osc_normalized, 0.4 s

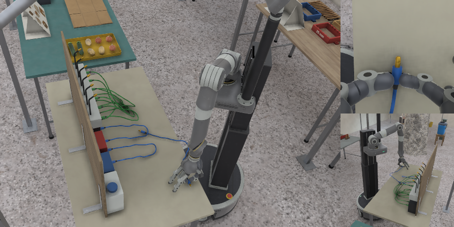R 154 469 829, 1 21 -98, 85 52 12, 6, tips 0 -17 157, 30 95 176, 0 12 161, -30 94 176. Base. Camera 231 1498 2454, 5 -68 -73, -98 -17 9

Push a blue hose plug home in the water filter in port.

[-0.073, 0.128, -0.096, 0.000, 0.000, 0.000, 1.00, 0.000, -0.044, 0.035, 0.000, -0.029, 0.016, 0.000, 0.077, 0.070, 0.000, -0.033, 0.010, 0.000, 0.000, 0.000]
